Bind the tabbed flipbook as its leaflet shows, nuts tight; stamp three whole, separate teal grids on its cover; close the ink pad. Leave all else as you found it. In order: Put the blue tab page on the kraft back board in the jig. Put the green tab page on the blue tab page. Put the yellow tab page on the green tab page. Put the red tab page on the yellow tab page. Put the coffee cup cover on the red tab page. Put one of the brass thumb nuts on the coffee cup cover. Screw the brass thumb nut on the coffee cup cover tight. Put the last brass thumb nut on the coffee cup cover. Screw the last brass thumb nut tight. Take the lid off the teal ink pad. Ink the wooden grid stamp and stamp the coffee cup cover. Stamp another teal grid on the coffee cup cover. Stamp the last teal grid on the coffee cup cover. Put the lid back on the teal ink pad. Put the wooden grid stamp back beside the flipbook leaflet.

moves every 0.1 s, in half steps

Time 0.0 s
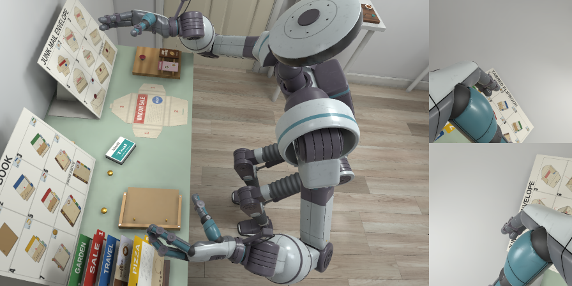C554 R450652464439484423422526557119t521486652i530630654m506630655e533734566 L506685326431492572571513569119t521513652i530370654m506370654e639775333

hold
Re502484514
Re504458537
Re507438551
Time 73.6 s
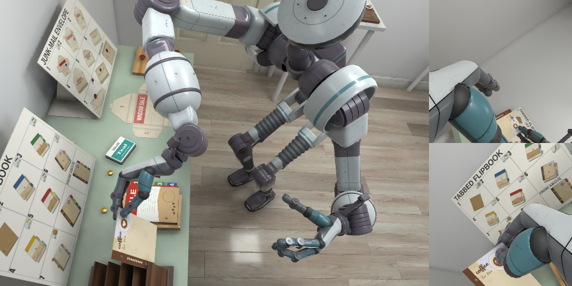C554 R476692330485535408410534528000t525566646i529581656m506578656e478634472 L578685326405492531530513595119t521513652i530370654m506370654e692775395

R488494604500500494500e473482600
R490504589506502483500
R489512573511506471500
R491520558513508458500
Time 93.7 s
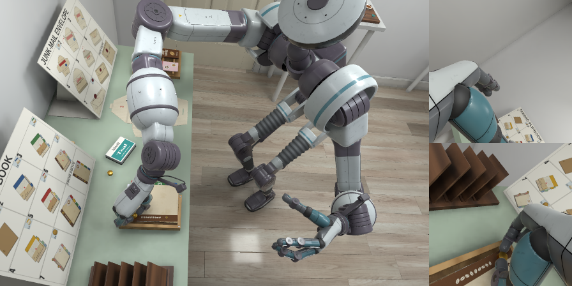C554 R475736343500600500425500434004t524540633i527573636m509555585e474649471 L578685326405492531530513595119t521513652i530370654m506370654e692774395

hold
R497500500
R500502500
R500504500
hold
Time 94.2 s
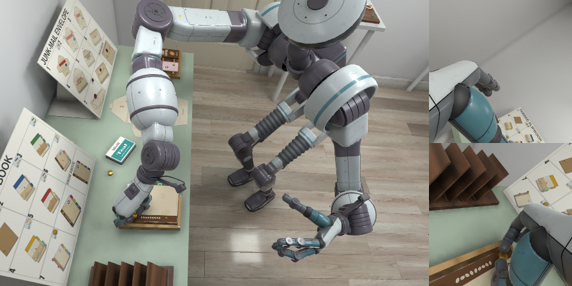C554 R475736343500600500425500434004t524540633i527573636m509555585e474649471 L578685326405492531530513595119t521513652i530370654m506370654e692774395

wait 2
R500500500t500501500i500498499
Rt500501500i500499500
Rt500499500i500501500
hold
Rt500499500i500501500
Rt500499500i500501500
Rt500497500i499503500
hold
Rt500499500i500503500m500500502
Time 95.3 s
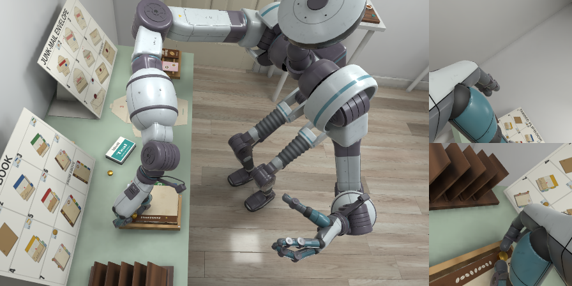C554 R475736343500600500425500434009t524537633i526576636m509555585e474649471 L578685326405492531530513595119t521513652i530370654m506370654e692774395

Rt500501500m500500505
Rt500502500m500500506
R497496500m500500505
R496494498501498501500
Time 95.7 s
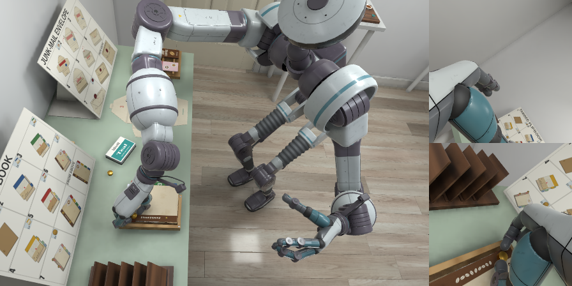C554 R474736343500600500425500434009t524537633i526579636m509555591e474649471 L578685326405492531530513595119t521513652i530370654m506370654e692774395

Rm500500502
hold
R500500500t501501500
Rt501502499
Rt501501499i500498499
Rt500500499i500495500
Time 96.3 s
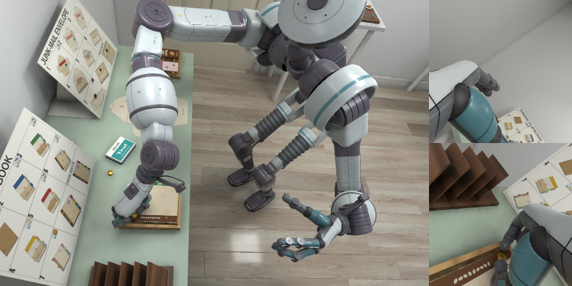C554 R474735343500600501425500433008t524538633i526578635m509555593e475649471 L578685326405492531530513595119t521513652i530370654m506370654e692774395

hold
Ri501495500
Ri501495500
Ri501495500
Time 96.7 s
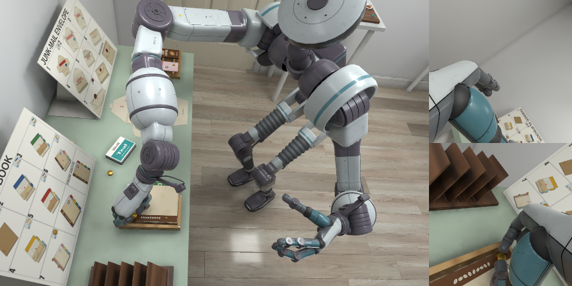C554 R474735343500600501425500434006t524537633i527571636m509555593e475649471 L578685326405492531530513595119t521513652i530370654m506370654e692774395

Rt500501500i500499499
Rt500504499i500498498m500500498
Rm500499496
Rt500505499i500497499
Rm500500496
Rm500500496
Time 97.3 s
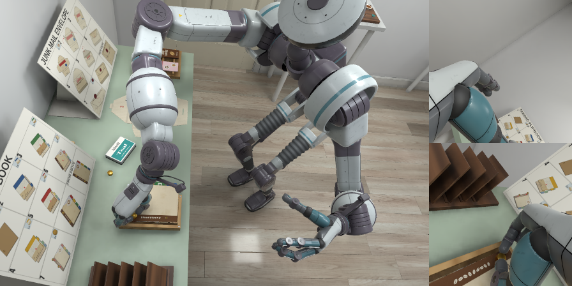C554 R474735343500600501425500433004t524539633i527571635m509554589e475649471 L578685326405492531530513595119t521513652i530370654m506370654e692774395

Rt501503499m500500496
Ri500498499m500500497
hold
hold
Rm500500501
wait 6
Rt500502499m500500501
Rt500498500i500504500m500500503
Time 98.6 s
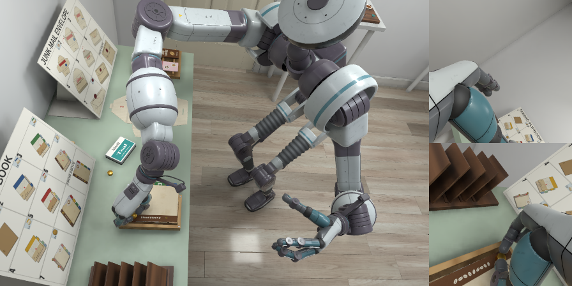C554 R474735343500600501425500433004t524538633i527571635m509554586e475649471 L578685326405492531530513595119t521513652i530370654m506370654e692774395

Rt499497500i501505500m500500504
Rt496498500i505503500m500500504
Rt491500500i509499500m500501503
Rt488503500i510495500m500501502
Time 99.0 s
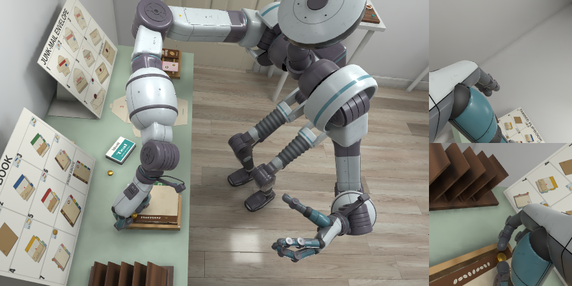C554 R474735343500600501425500434007t518537633i534574636m509555590e475649471 L578685326405492531530513595119t521513652i530370654m506370654e692774395

Rt491505500i507495500m500501502
Rt496505500i502495500m500500502
Rt502506500i498494499
Rt505507499i496493498m500500501
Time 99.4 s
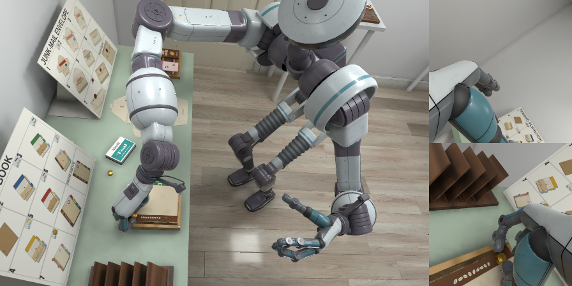C554 R474735343500600501425500433000t513543633i537567635m509555592e475649471 L578685326405492531530513595119t521513652i530370654m506370654e692774395

Rt505505499m500500501
Rt504503499i497497499
Rt505502499i496498499
Rt507502498i496498498m500500501
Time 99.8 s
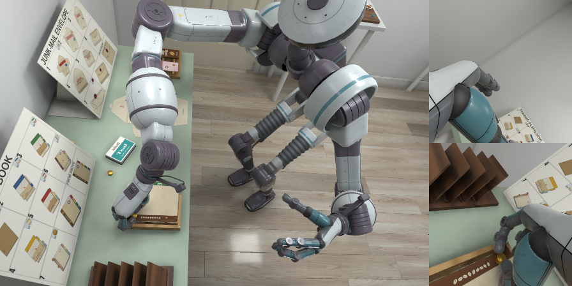C554 R474735343500600501425500433000t515542634i535568636m509555593e475649471 L578685326405492531530513595119t521513652i530370654m506370654e692774395

Rt507502498i495498498
Rt508502498i495498498
Rt508503498i495497497
Rt507503498
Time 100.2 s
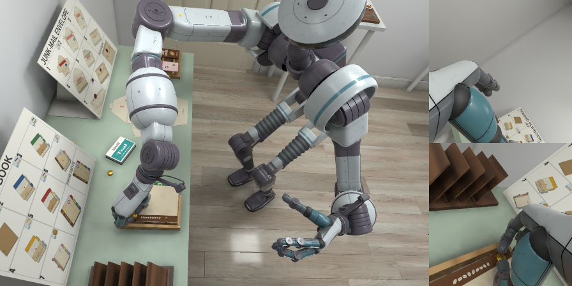C554 R474735343500600501425500434003t522540633i528571636m509555594e475649471 L578685326405492531530513595119t521513652i530370654m506370654e692774395

Rt506504499i499496498
Rt503499500i499501500
Rt502497500i499504500
Rt501496500i499505499
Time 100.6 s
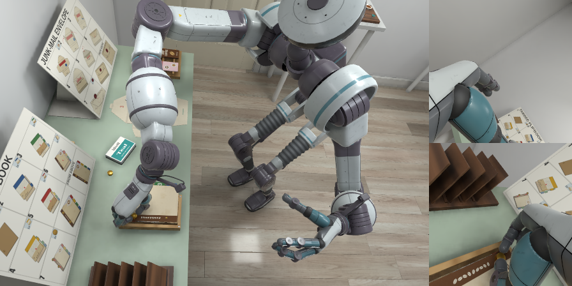C554 R474735343500600501425500433006t525538633i527574636m509555594e475649471 L578685326405492531530513595119t521513652i530370654m506370654e692774395

Rt498497500i502503499
Rt492500500i507500500
Rt488502500i511497500
Rt488504500i510495500
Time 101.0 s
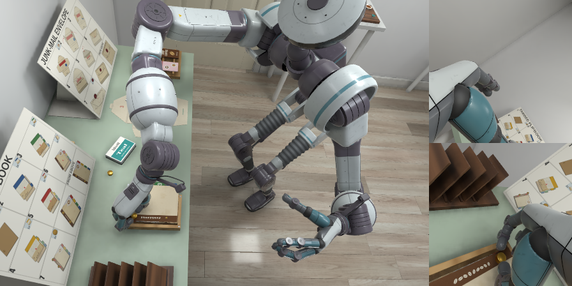C554 R474735343500600501425500433007t516537633i536574636m509555594e475649471 L578685326405492531530513595119t521513652i530370654m506370654e692774395

Rt493505500i505495500
Rt499506500i500494499
Rt504507499i497493498
Rt505506499i496493498
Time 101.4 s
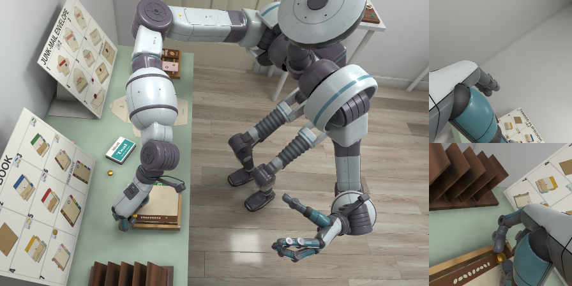C554 R474735343500600501425500433000t513544633i537566634m509555594e475649471 L578685326405492531530513595119t521513652i530370654m506370654e692774395

Rt505503499i497496499
Ri497498499
Rt506502499i496498499
Rt506502499i495499499
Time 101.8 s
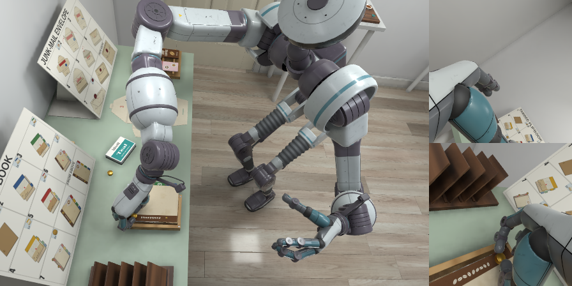C554 R474735343500600501425500434000t516542633i535568636m509555594e475649471 L578685326405492531530513595119t521513652i530370654m506370654e692774395

Rt508502498i495499498
Rt508502498i495498498
Rt508502498i496497498
Rt506503499
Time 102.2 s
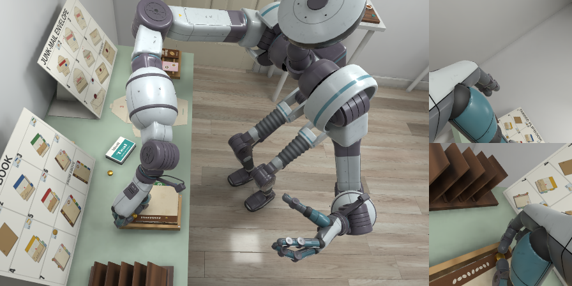C554 R474735343500600501425500434003t523540633i528571636m509555594e475649471 L578685326405492531530513595119t521513652i530370654m506370654e692774395

Rt505504499
Rt502498500i499503500
Rt502496500i499506500
Rt500496500
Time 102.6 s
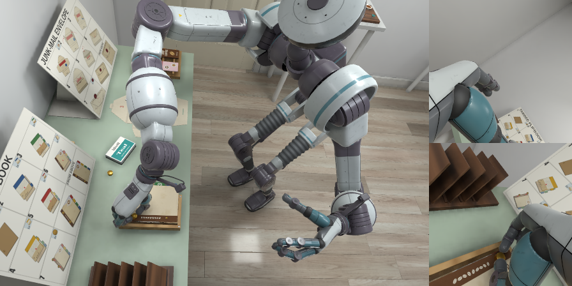C554 R474735343500600501425500433007t526537633i527575636m509555594e475649471 L578685326405492531530513595119t521513652i530370654m506370654e692774395

Rt494498500i504502499
Rt489501500i510498499
Rt487504500i512495500
Rt491505500i508494500
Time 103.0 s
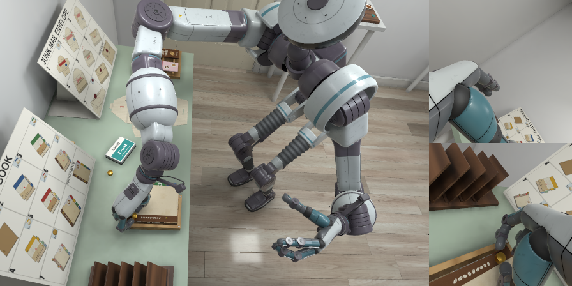C554 R474735343500600501425500433005t513538633i538573636m509555594e475649471 L578685326405492531530513595119t521513652i530370654m506370654e692774395

Rt497505500i502494500
Rt502506500i497493499
Rt505507499i496493498
Rt505504499
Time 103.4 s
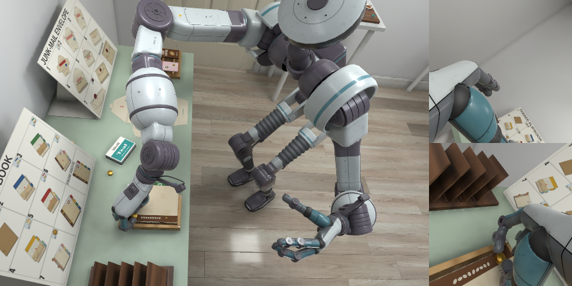C554 R474735343500600501425500434000t513544633i537566635m509555594e475649471 L578685326405492531530513595119t521513652i530370654m506370654e692774395

Ri497497498
Rt505502499i496498499
Rt506501499i495499499
Rt508501498i495499498
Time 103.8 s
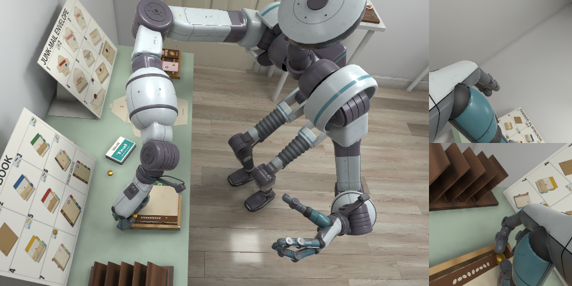C554 R474735343500600501425500434000t517541633i534569636m509555594e475649471 L578685326405492531530513595119t521513652i530370654m506370654e692774395

Rt508502498i495498498
Rt507502498i495498498
Rt507503498
hold
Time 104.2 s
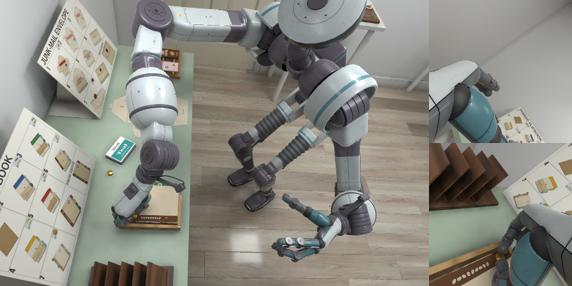C554 R474735343500600501425500434003t524539633i527571636m509555594e475649471 L578685326405492531530513595119t521513652i530370654m506370654e692774395

Rt503499500i499502500
Rt501497500i499505500
hold
Rt497498501i503503500
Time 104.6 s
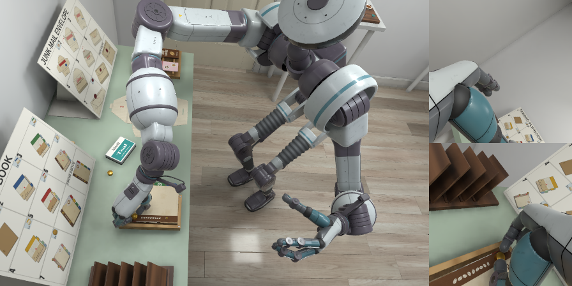C554 R474735343500600501425500433008t525537633i527575636m509555594e475649471 L578685326405492531530513595119t521513652i530370654m506370654e692774395

Rt491500501i508499500
Rt487502500i511496499
Rt488504500i509495500
Rt494505500i504495500
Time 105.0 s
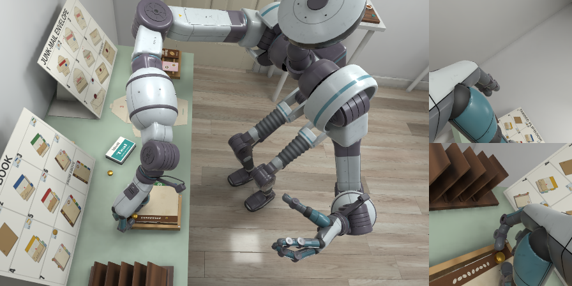C554 R474735343500600501425500433004t511539633i539571636m509555594e475649471 L578685326405492531530513595119t521513652i530370654m506370654e692774395

Rt501506499i499494499
Rt505507499i496493498
Rt505505499
Rt504503500
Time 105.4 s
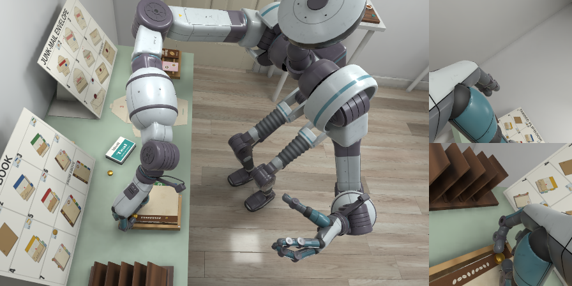C554 R474735343500600501425500434000t513544633i537567635m509555594e475649471 L578685326405492531530513595119t521513652i530370654m506370654e692774395

Rt505502499i497497498
Rt506501499i496498499
Rt507501498i495498498
Rt508501498i495498498
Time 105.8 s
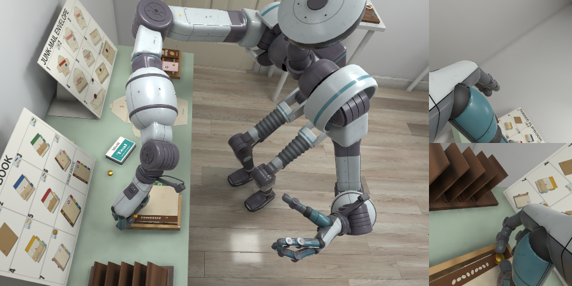C554 R474735343500600501425500434001t517541633i533569636m509555594e475649471 L577685326405492531530513595119t521513652i530370654m506370654e692774395

Rt508502498i495498498
Rt508503498i496497498
Rt507504498i498497498
Rt504499500i499501500
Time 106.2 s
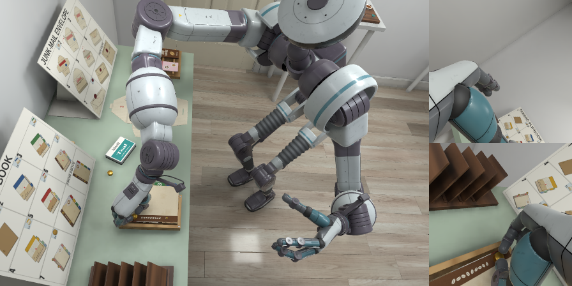C554 R474735343500600501425500434003t524539633i527571636m509555594e475649471 L577685326405492531530513595119t521513652i530370654m506370654e692774395

Rt502498500i499504500
Rt501496500i499505500
Rt499497500i501504499
Rt494499500i506501500
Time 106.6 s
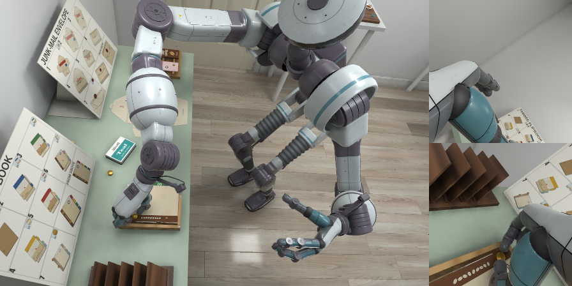C554 R474735343500600501425500433009t525536633i528576635m509555594e475649471 L578685326405492531530513595119t521513652i530370654m506370654e692774395

Rt488501500i510497500
Rt487504500i511495500
Rt492505500i506495500
Rt498506500i501494499
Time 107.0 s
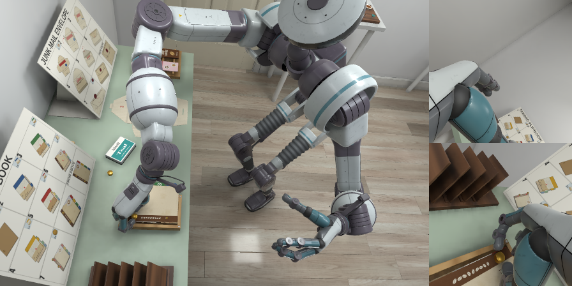C554 R474735343500600501425500433002t511540633i539571636m509555594e475649471 L578685326405492531530513595119t521513652i530370654m506370654e692774395

Rt503506500i497493499
Rt505506499i496493498
Rt505503500i497496499
Rt505502499i497498498
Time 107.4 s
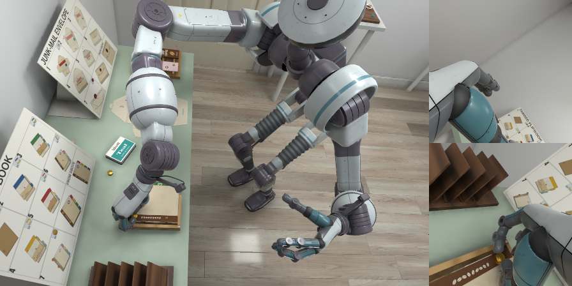C554 R474735343500600501425500434000t514543633i537567636m509555594e475649471 L578685326405492531530513595119t521513652i530370654m506370654e692774395

Rt505502499i496498498
Rt506501498i495498498
Rt507501498i495498498
Rt508502498i495498498
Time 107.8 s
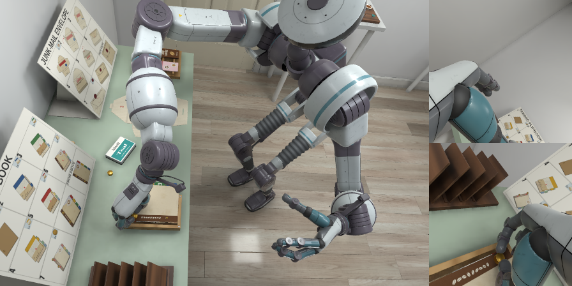C554 R474735343500600501425500434002t519540633i532569636m509555594e475649471 L577685326405492531530513595119t521513652i530370654m506370654e692774395

Rt508503499i496498498
Ri497497498
Rt506504499
Rt503498500i499502500
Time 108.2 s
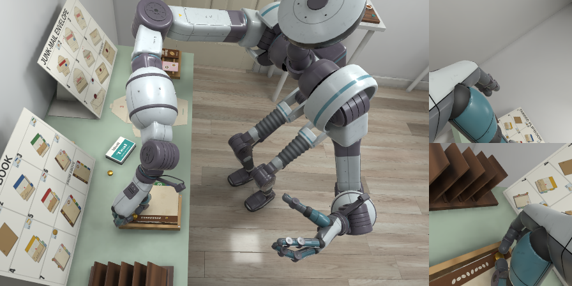C554 R474735343500600501425500434003t525539633i527571636m509555594e475649471 L578685326405492531530513595119t521513652i530370654m506370654e692774395

Rt502497500i499505500
Rt500496500
Rt496498500i504503500
Rt490500500i509499500
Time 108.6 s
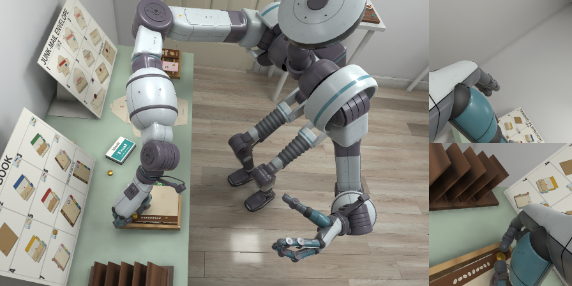C554 R474736343500600501425500433009t523536633i529576636m509555594e475649471 L578685326405492531530513595119t521513652i530370654m506370654e692774395

Rt487503500i512496500
Rt489505500i508495500
Rt496505500i503494499
Rt502506500i498494499
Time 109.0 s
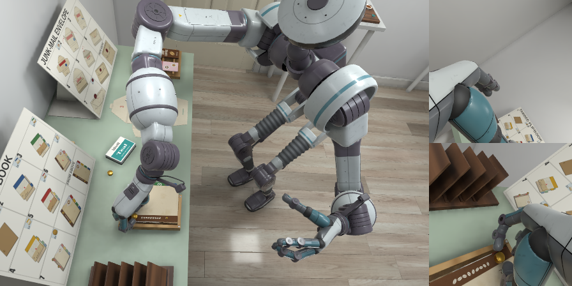C554 R474735343500600501425500433002t511541633i539570636m509555594e475649471 L578685326405492531530513595119t521513652i530370654m506370654e692774395

Rt505507499i496493498
Rt505504499
Ri497497499
Rt505502499i496498499
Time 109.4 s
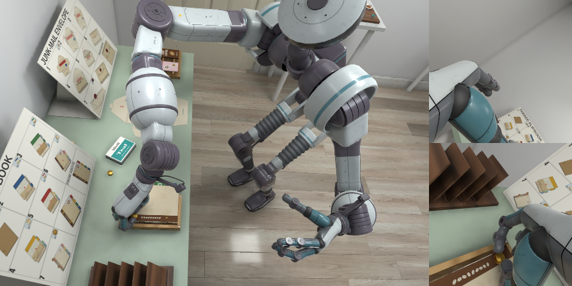C554 R474735343500600501425500434000t514543633i536567636m509555594e475649471 L578685326405492531530513595119t521513652i530370654m506370654e692774395

Rt506502498i496498498
Rt507502498i495498498
Rt507502498i495498498
Rt508503498i495498498
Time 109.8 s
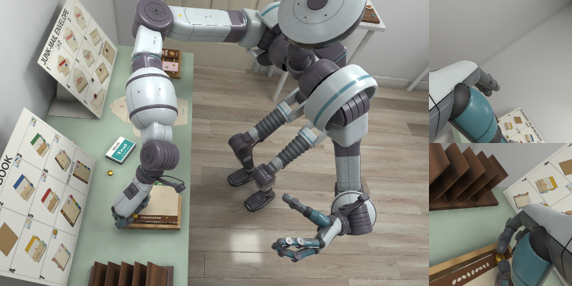C554 R474735343500600501425500434002t519540633i530570636m509555594e475649471 L577685326405492531530513595119t521513652i530370654m506370654e692774395

Rt508503498
hold
Rt503499500i499501500
Rt502497500i499504500
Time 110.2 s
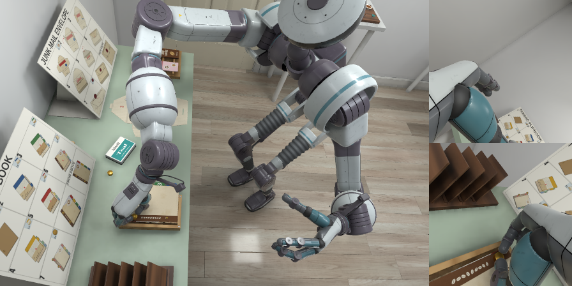C554 R474735343500600501425500434004t525539633i527572636m509555594e475649471 L577685326405492531530513595119t521513652i530370654m506370654e692774395

Rt501496500i499505500
Rt498497500i502504500
Rt492499500i507500500
Rt488502500i511497500
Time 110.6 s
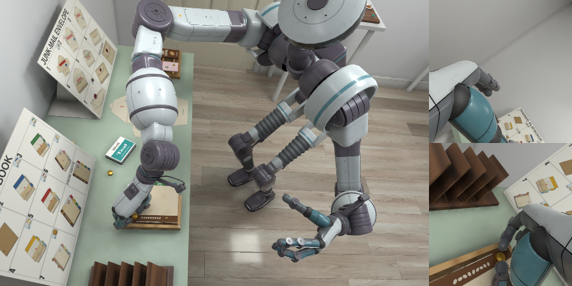C554 R474735343500600501425500433009t520536633i532575636m509555594e475649471 L578685326405492531530513595119t521513652i530370654m506370654e692774395

Rt488504500i510495500
Rt493505500i505495499
Rt499506500i500494499
Rt504507499i497493498
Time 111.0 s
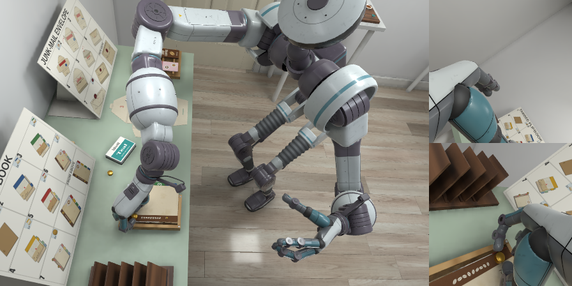C554 R474735343500600501425500433000t512542633i538568635m509555594e475649471 L578685326405492531530513595119t521513652i530370654m506370654e692774395

Rt505507499i496493499
Rt504503500i496496499
Rt504502499
Rt506502499i496498498
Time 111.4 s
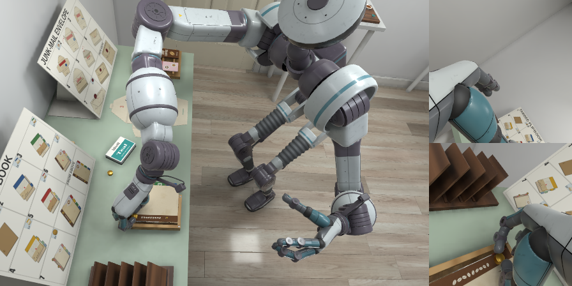C554 R474735343500600501425500434000t514543634i536567636m509555594e475649471 L578685326405492531530513595119t521513652i530370654m506370654e692774395

Rt507501498i496498497
Rt508502498i495499498
Rt508502498i495498498
Rt507503498i495497498
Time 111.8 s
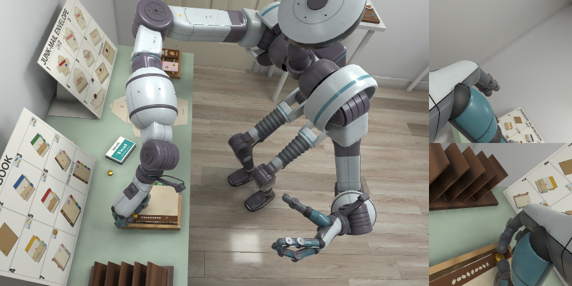C554 R474735343500600501425500434002t521540633i530570636m509555594e475649471 L577685326405492531530513595119t521513652i530370654m506370654e692774395

Rt506503498i497497498
Rt505504498
Rt503498500i500503500
Rt502496500i499506500
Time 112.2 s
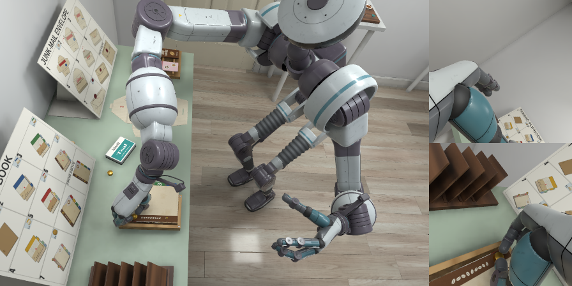C554 R474735343500600501425500434004t525539632i527572636m509555594e475649471 L577685326405492531530513595119t521513652i530370654m506370654e692774395

Rt500496500i500505500
Rt494498501i504502500
Rt489501501i510498500
Rt487504500i512495500
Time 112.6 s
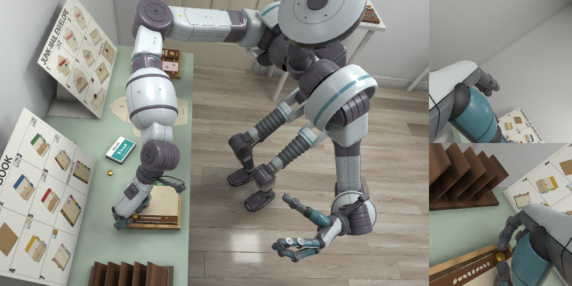C554 R474735343500600501425500433008t517537633i534575636m509555594e475649471 L578685326405492531530513595119t521513652i530370654m506370654e692774395

Rt491505500i508494500
Rt497505499i502494499
Rt502506499i497494498
Rt505506499i496493498
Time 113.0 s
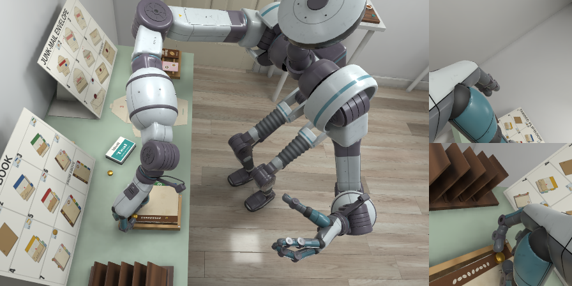C554 R474735343500600501425500433000t513543632i537567635m509555594e475649471 L578685326405492531530513595119t521513652i530370654m506370654e692774395

Rt505504500
Ri497497499
Rt505502499i496498499
Rt506501498i495499498
